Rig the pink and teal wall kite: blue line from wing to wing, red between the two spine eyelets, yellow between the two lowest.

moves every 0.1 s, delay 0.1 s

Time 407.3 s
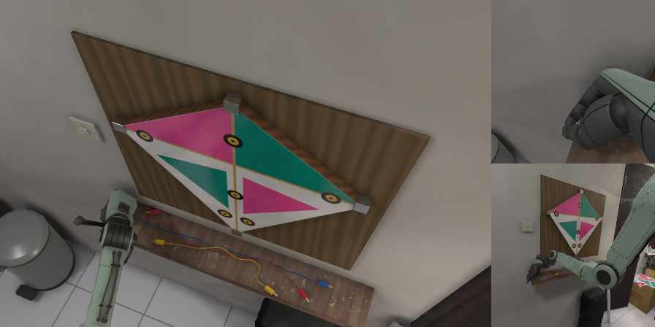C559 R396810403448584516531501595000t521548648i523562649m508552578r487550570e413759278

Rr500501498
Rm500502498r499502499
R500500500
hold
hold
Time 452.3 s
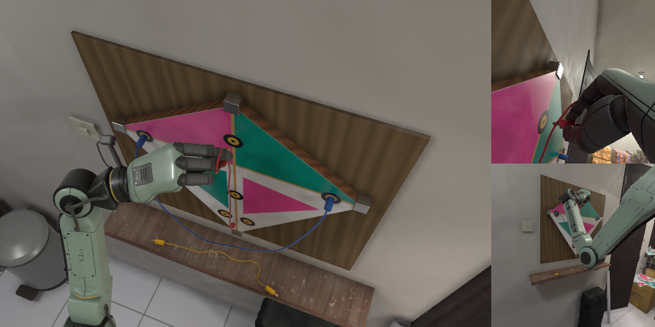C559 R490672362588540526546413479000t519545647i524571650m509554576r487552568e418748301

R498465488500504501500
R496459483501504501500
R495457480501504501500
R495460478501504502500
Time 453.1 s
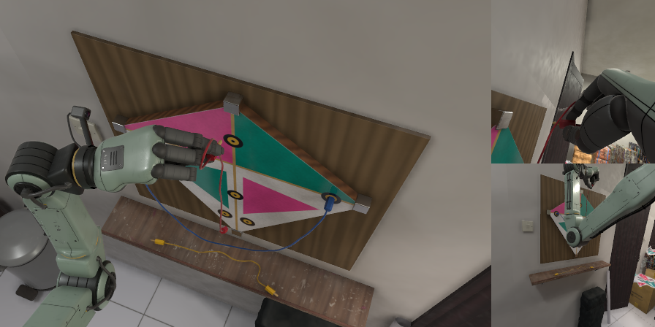C559 R486643346587546516549417472000t519545647i524571650m509554576r487552568e419728323

R495495479503504505500
R495504478503505505500
R496512479503504505500
R499519484503503505500
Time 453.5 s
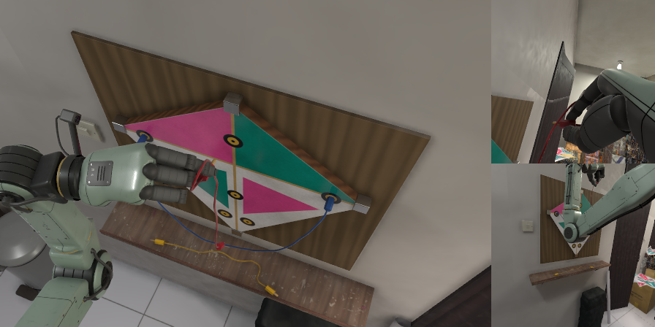C559 R484643337585552513553422465000t519545647i524571650m509554576r487552568e418723327

R501523489504501506500
R503527494505501507500
R504530497505501508500
R504535498505500509500
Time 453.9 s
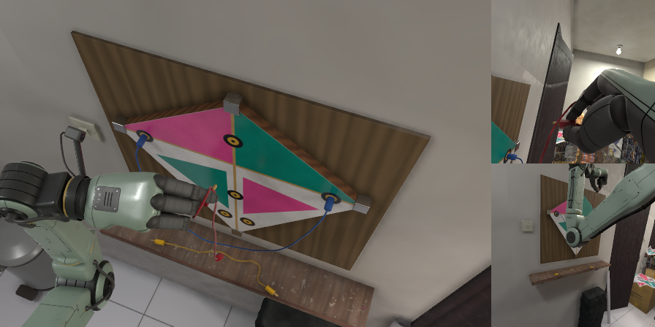C559 R484654332580558515559430459000t519545647i524571650m509554576r487552568e419728323

R504540498506500510500
R504544498507500510500
R504547498507500510500
R505549498507500511500
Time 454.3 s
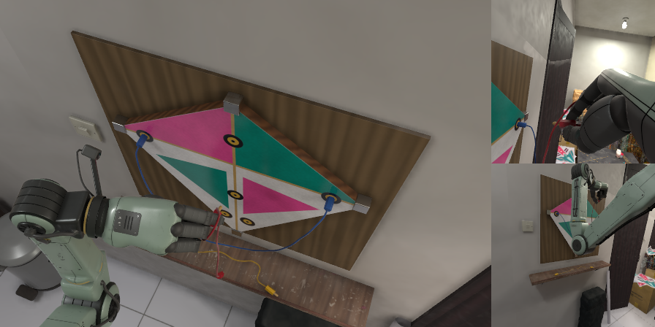C559 R486673332571567522568443453000t519545647i524571650m509554576r487552568e421737315

R505551497507500512500
R504551497506500511500
R504550497506500511500
R504548498507500511500
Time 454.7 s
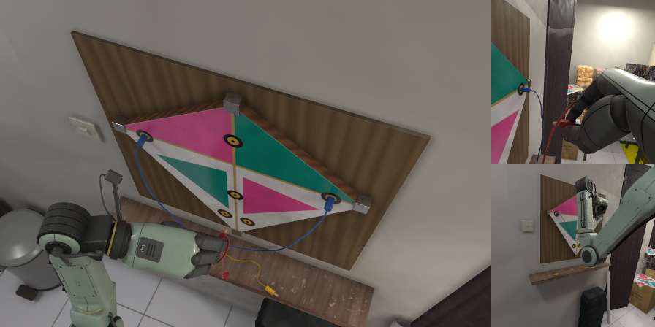C559 R488696331559575529576460448000t519545647i524571650m509554576r487552568e422747301

R505546498506500510500
R505543497505500509500
R504539497505500508500
R504534498505500507500
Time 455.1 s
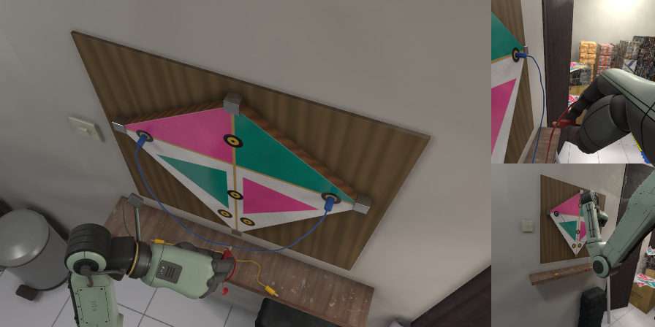C559 R489717331548580537580477445000t519545647i524571650m509554576r487552568e422755286

R504531498504500506500
R502525498503500505500
R501518499503500504500
R500511500502500503500
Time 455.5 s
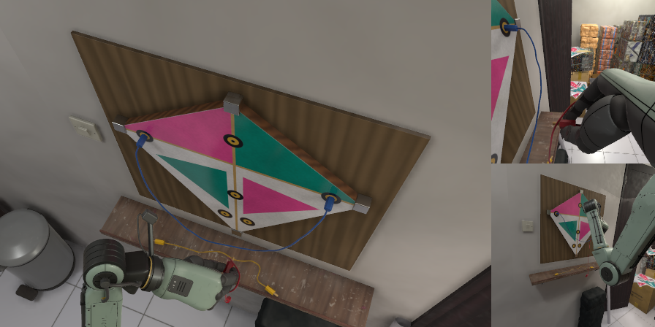C559 R490730330541581542582487444000t519545647i524571650m509554576r487552568e421759275

R500506500501500503500
hold
hold
R500500500
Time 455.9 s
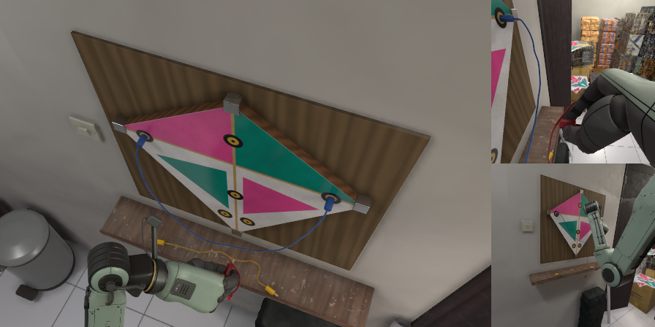C559 R490732330539581543582491443000t519545647i524571650m509554576r487552568e421760273

hold
hold
hold
hold
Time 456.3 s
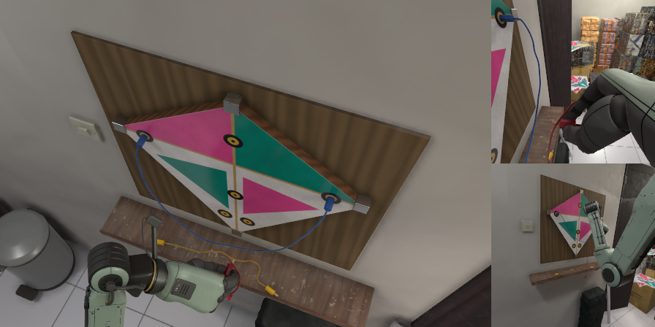C559 R490732330539582543582491443000t519545647i524571650m509554576r487552568e421760273

R500500500498498500500
R500500501494495500500
R501499501490492500500
R501500502487490500500
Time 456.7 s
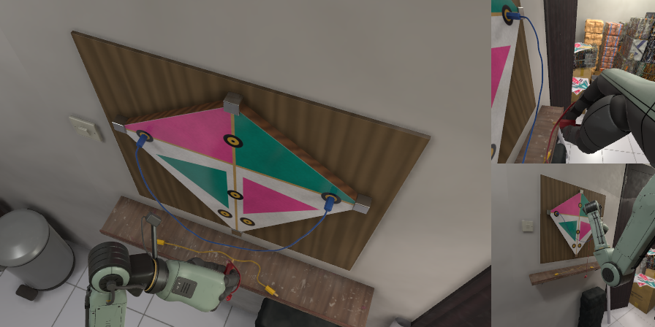C559 R490732330536584540585487449000t519545647i524571650m509554576r487552568e421760273

R501500502485489500500
R501500502485489499500
R501500502485489499500
R501500502485489500500
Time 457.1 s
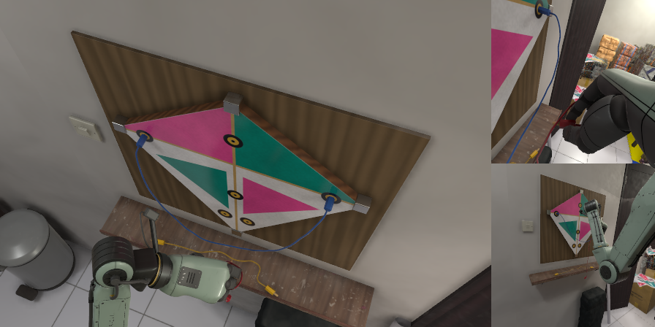C559 R490733330531592525592477468000t519545647i524571650m509554576r487552568e423759276

R501500502486489500500
R501500502486489500500
R501500502485489500500
R500500502485489499500
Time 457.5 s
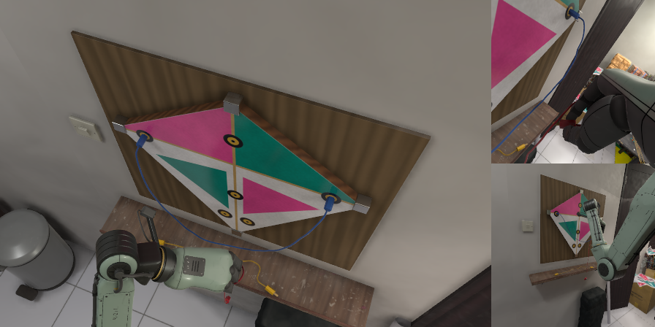C559 R491733330528596509596473490000t519545647i524571650m509554576r487552568e425757279

R500500502485489499500
R500501502485488500500
R500501503485488500500
R500500503486489500500
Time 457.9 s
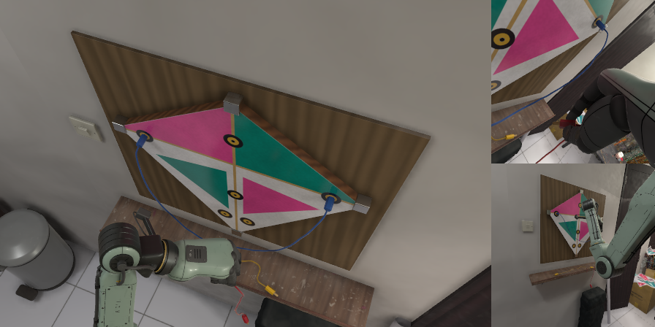C559 R491733331529595491595473514000t519545647i524571650m509554576r487552568e426756282

R500500502486489500500
R500501502485489500500
R500501502485489500500
R499501502486490500500
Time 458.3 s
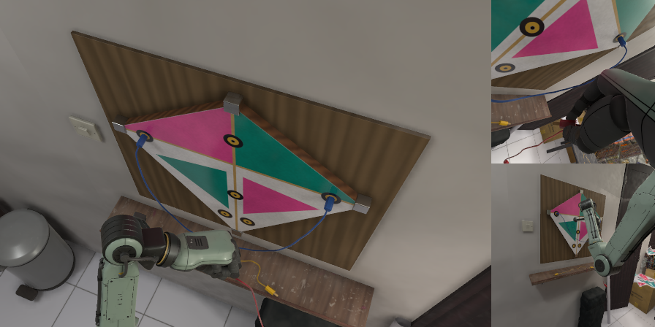C559 R491733331532591474591479536000t519545647i524571650m509554576r487552568e426755284

R499500502490492500500
R500500501494495500500
R500500501497497500500
hold
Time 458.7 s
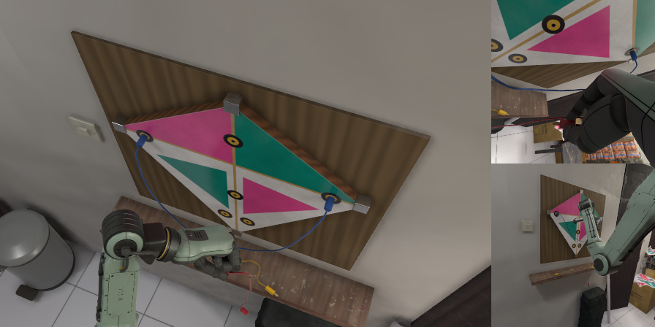C559 R491733331535587465587485548000t519545647i524571650m509554576r487552568e426755286

hold
hold
hold
R500500499
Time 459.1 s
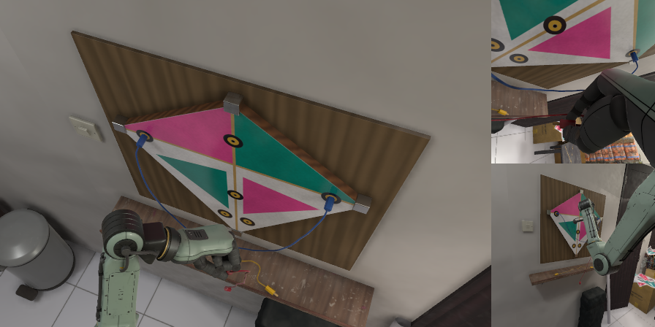C559 R491733331535587465586485548000t519545647i524571650m509554576r487552568e426754286

hold
hold
hold
hold
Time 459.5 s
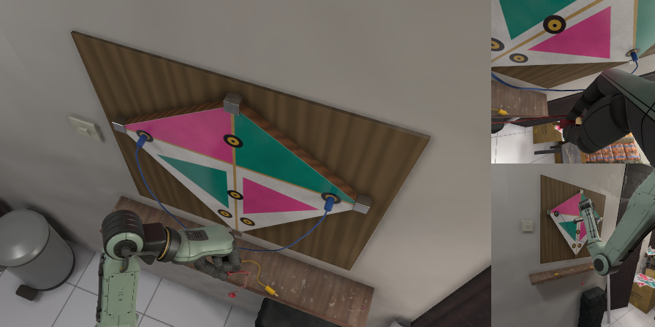C559 R491733331535587465586485548000t519545647i524571650m509554576r487552568e426755286

hold
hold
hold
hold
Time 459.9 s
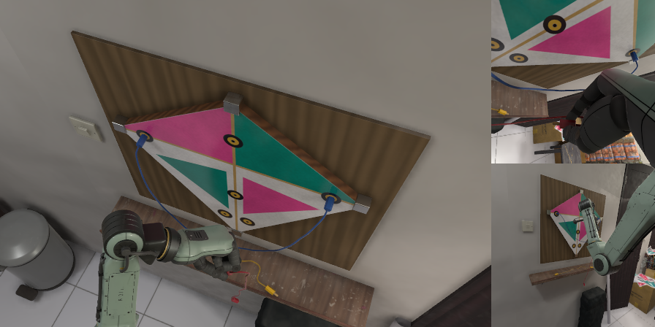C559 R491733331535587465586485548000t519545647i524571650m509554576r487552568e426755286

hold
hold
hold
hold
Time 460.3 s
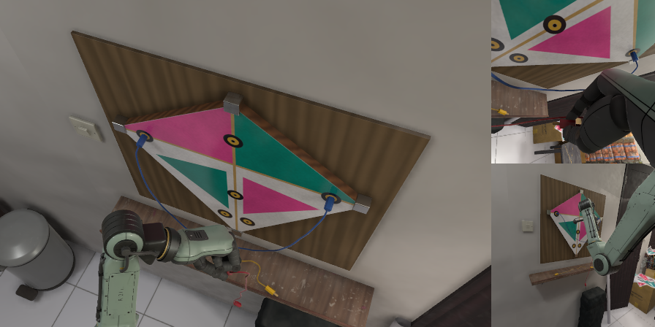C559 R491733331535587465586485548000t519545647i524571650m509554576r487552568e426755286

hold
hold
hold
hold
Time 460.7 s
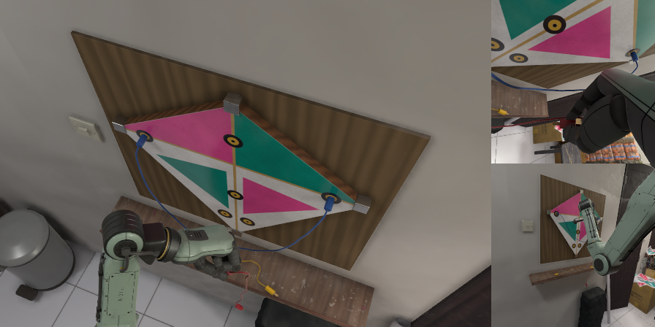C559 R491733331535587465586485548000t519545647i524571650m509554576r487552568e426755286

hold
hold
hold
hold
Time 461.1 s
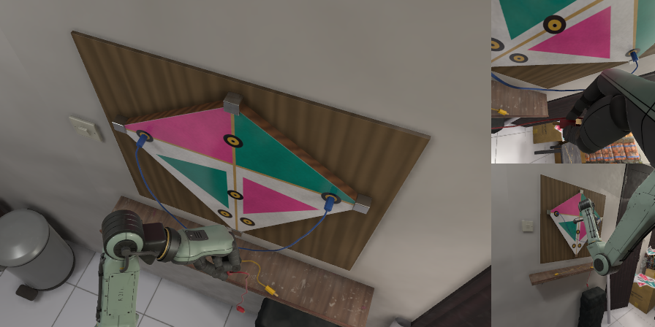C559 R491733331535587465586485548000t519545647i524571650m509554576r487552568e426755286

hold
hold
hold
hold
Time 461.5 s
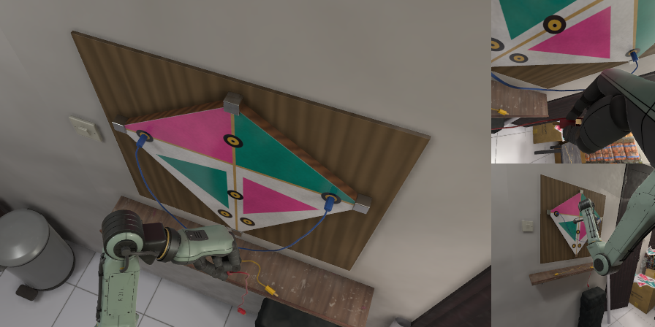C559 R491733331535587465586485548000t519545647i524571650m509554576r487552568e426755286

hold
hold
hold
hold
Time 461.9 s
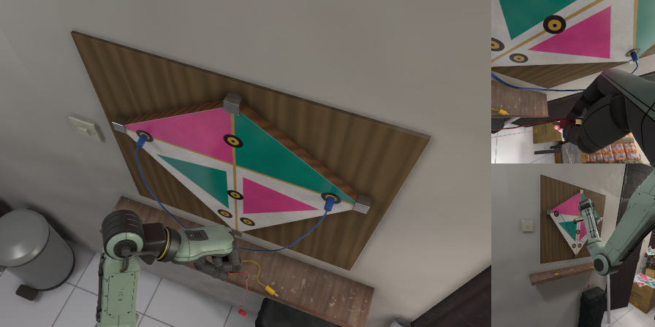C559 R491733331535587465586485548000t519545647i524571650m509554576r487552568e426755286

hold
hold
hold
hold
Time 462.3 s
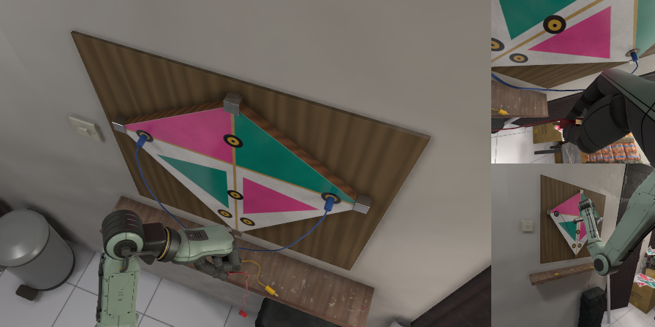C559 R491733331535587465586485548000t519545647i524571650m509554576r487552568e426755286

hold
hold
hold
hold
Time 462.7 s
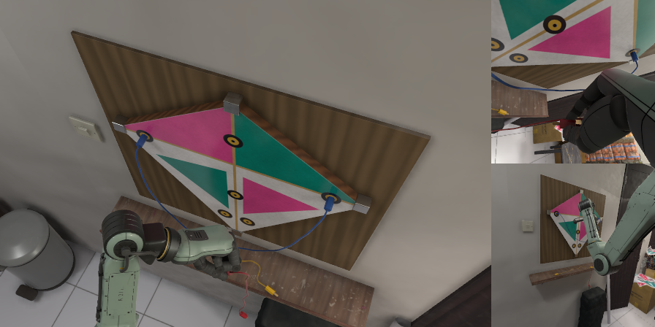C559 R491733331535587465586485548000t519545647i524571650m509554576r487552568e426755286

R499499500502502499500
R499497500506504498500
R498496501510506498500
R497495501513508497500
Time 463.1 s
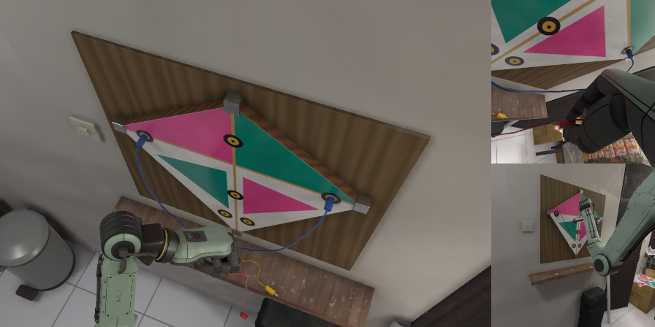C559 R491733331535588469588480543000t519545647i524571650m509554576r487552568e426755285

R497494501515508497500
R497495502515509497500
R497495502515509497500
R497495503515509496500
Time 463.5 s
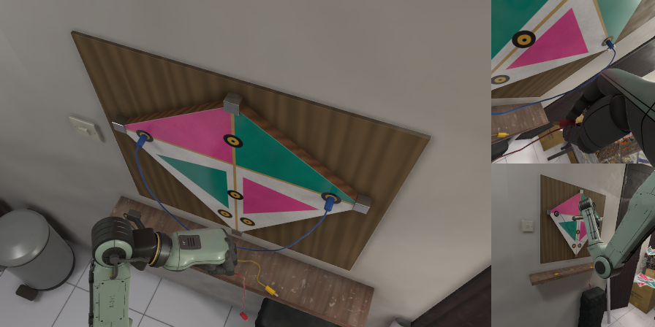C559 R489731333536592485591468525000t519545647i524571650m509554576r487552568e424756283

R497496504515509496500
R497497505515509497500
R496496506515508497500
R496497507515508497500
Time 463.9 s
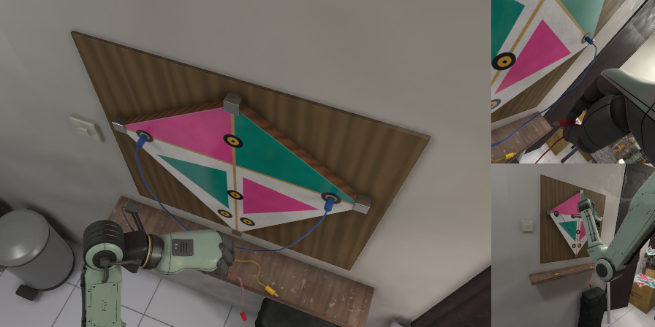C559 R488729336540591502591460504000t519545647i524571650m509554576r487552568e421757281

R497498508515509497500
R497498510515509497500
R497499514515509497500
R497500517515509497500
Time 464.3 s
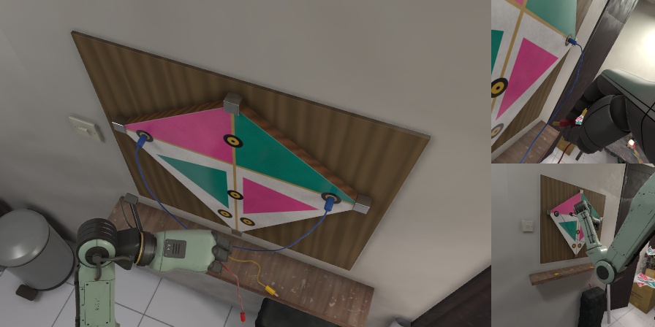C559 R487727340546587517588457482000t519545647i524571650m509554576r487552568e419758279

R498501521515509497500
R499501524515508497500
R502501528514508497500
R504502530513508497500
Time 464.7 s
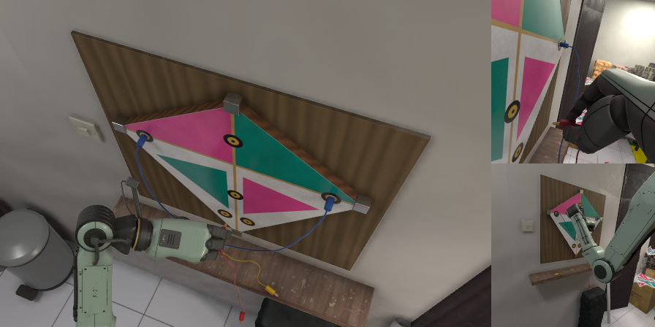C559 R487727351553579529582459460000t519545647i524571650m509554576r487552568e417757282

R505502526510506498500
R505501520507503499500
R504501512505502499500
R502500506
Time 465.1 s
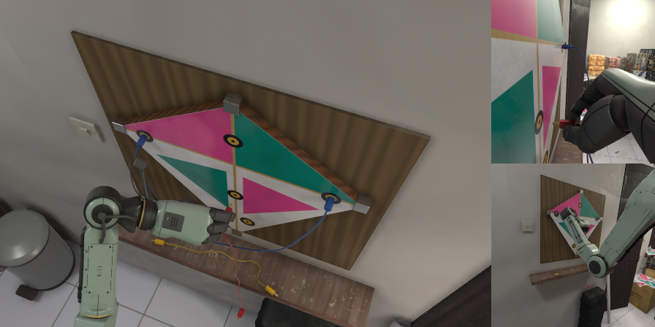C559 R489728362558573535577463448000t519545647i524571650m509554576r487552568e418754288

hold
R500500501
hold
hold
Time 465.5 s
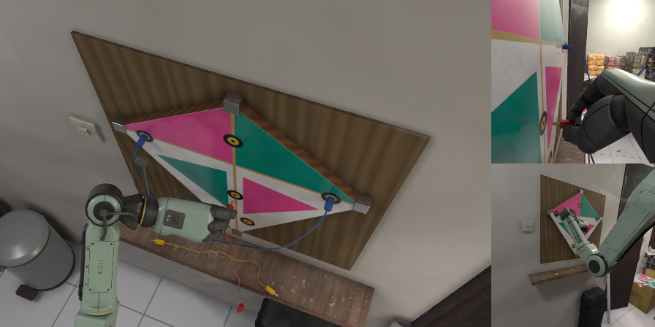C559 R490728363559572536577463448000t519545647i524571650m509554576r487552568e418754289

hold
hold
hold
hold
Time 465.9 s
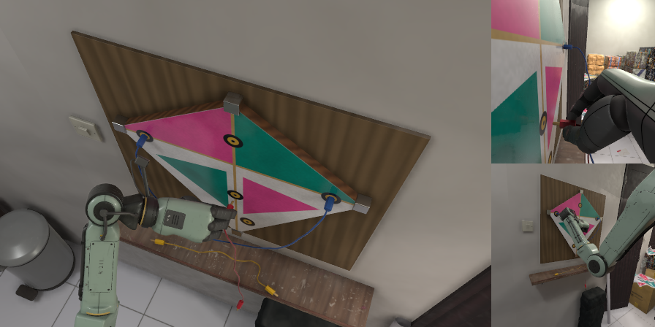C559 R490728363559573536577464448000t519545647i524571650m509554576r487552568e418754289

hold
hold
hold
hold
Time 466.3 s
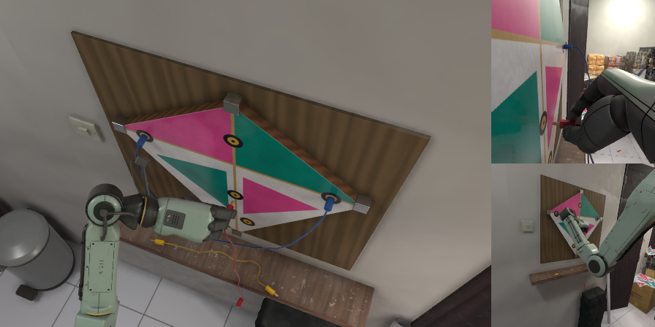C559 R490728363559573536577464448000t519545647i524571650m509554576r487552568e418754289

hold
hold
hold
hold
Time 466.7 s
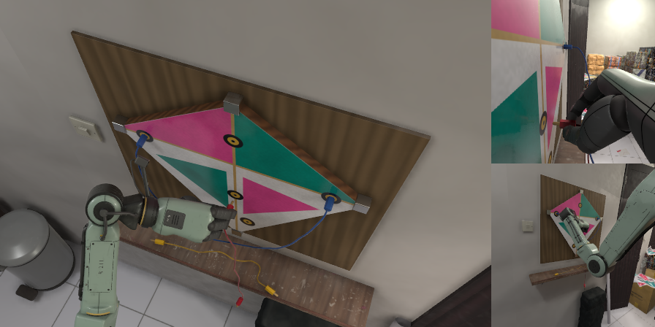C559 R490728363559573536577464448000t519545647i524571650m509554576r487552568e418754289

hold
hold
R501500504
R503500508501500500500
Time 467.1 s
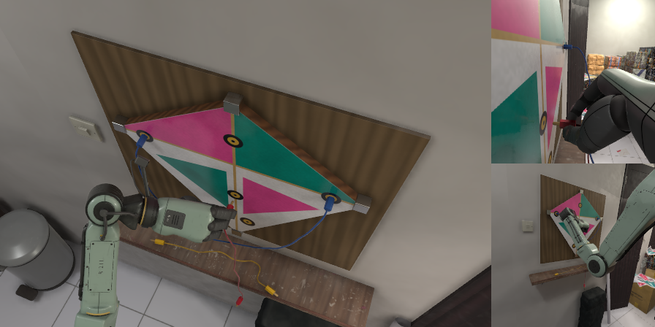C559 R490728363559573536577464448000t519545647i524571650m509554576r487552568e418754289

R504500510
R503500509500499500500
R502500507499497500500
R502500505499496500500
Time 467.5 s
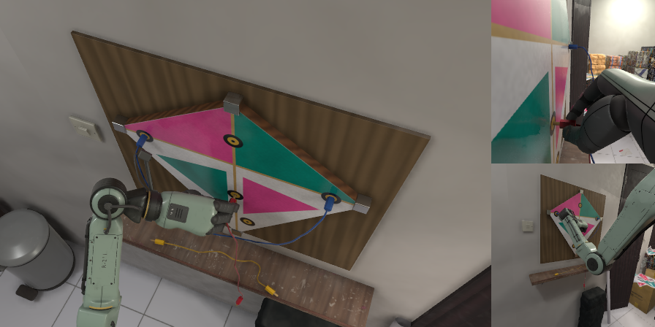C559 R491728367558573537578464448000t519545647i523571650m509554576r487552568e419753292

R501500504498494501500
R501501504498493501500
hold
hold
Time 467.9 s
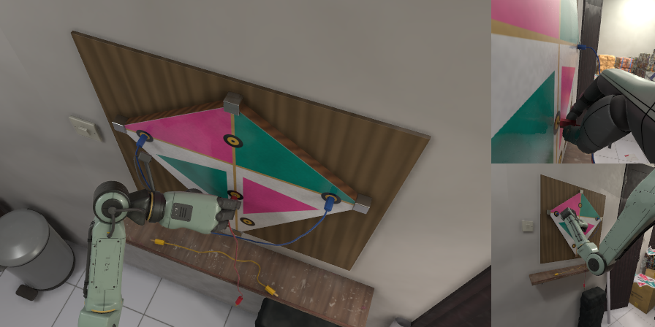C559 R492728368555574539582463456000t520545647i523571650m509554576r487552568e420753291

R499501502499499500500
hold
R499500502500500500500
hold
